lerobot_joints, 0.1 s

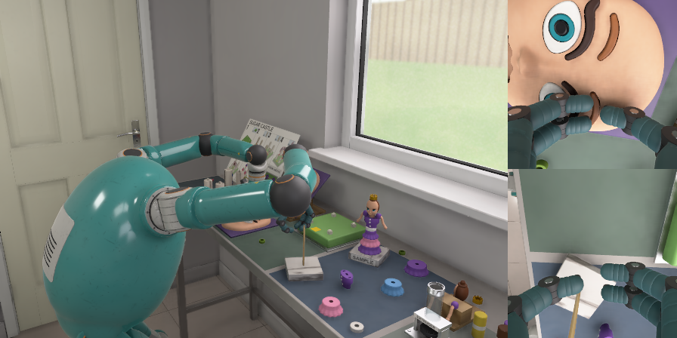R joints 120 90 -78 121 108 -91 52, 427 -266 96, 0 -1 -100, 99 10 0, 16, tips 0 -17 130, 12 16 131, -12 16 131. L joints 113 43 -71 102 -85 93 92, 458 14 30, -1 0 -100, 99 14 -1, 7, tips 0 16 131, 12 -7 131, -12 -8 131. Torso joints 386. Base. Camera -289 -1266 675, 48 83 -30, 86 -50 -1
{"right_j1.pos": 119.8, "right_j2.pos": 90.2, "right_j3.pos": -78.3, "right_j4.pos": 121.3, "right_j5.pos": 107.7, "right_j6.pos": -90.6, "right_j7.pos": 52.3, "right_grip.pos": 12, "right_thumb_x.pos": 0.0, "right_thumb_y.pos": -17.1, "right_thumb_z.pos": 130.0, "right_index_x.pos": 11.5, "right_index_y.pos": 15.7, "right_index_z.pos": 130.9, "right_middle_x.pos": -11.5, "right_middle_y.pos": 15.6, "right_middle_z.pos": 130.6, "left_j1.pos": 113.4, "left_j2.pos": 42.9, "left_j3.pos": -71.2, "left_j4.pos": 102.2, "left_j5.pos": -85.5, "left_j6.pos": 92.8, "left_j7.pos": 92.5, "left_grip.pos": 5, "left_thumb_x.pos": 0.0, "left_thumb_y.pos": 16.2, "left_thumb_z.pos": 130.9, "left_index_x.pos": 11.5, "left_index_y.pos": -7.4, "left_index_z.pos": 130.9, "left_middle_x.pos": -11.5, "left_middle_y.pos": -7.8, "left_middle_z.pos": 130.7, "t1.pos": 386.2, "forward.pos": 0.0, "left.pos": 0.0, "turn_left.pos": 0.0}

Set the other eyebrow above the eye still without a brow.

{"right_j1.pos": 119.8, "right_j2.pos": 90.2, "right_j3.pos": -78.2, "right_j4.pos": 121.3, "right_j5.pos": 107.7, "right_j6.pos": -90.5, "right_j7.pos": 52.3, "right_grip.pos": 13, "right_thumb_x.pos": 0.0, "right_thumb_y.pos": -17.0, "right_thumb_z.pos": 130.0, "right_index_x.pos": 11.5, "right_index_y.pos": 15.9, "right_index_z.pos": 130.8, "right_middle_x.pos": -11.5, "right_middle_y.pos": 16.5, "right_middle_z.pos": 130.7, "left_j1.pos": 113.5, "left_j2.pos": 42.9, "left_j3.pos": -71.1, "left_j4.pos": 102.2, "left_j5.pos": -85.4, "left_j6.pos": 92.9, "left_j7.pos": 92.5, "left_grip.pos": 16, "left_thumb_x.pos": 0.0, "left_thumb_y.pos": 23.2, "left_thumb_z.pos": 130.9, "left_index_x.pos": 11.5, "left_index_y.pos": -18.4, "left_index_z.pos": 130.9, "left_middle_x.pos": -11.5, "left_middle_y.pos": -17.8, "left_middle_z.pos": 130.7, "t1.pos": 386.2, "forward.pos": 0.0, "left.pos": 0.1, "turn_left.pos": 0.0}
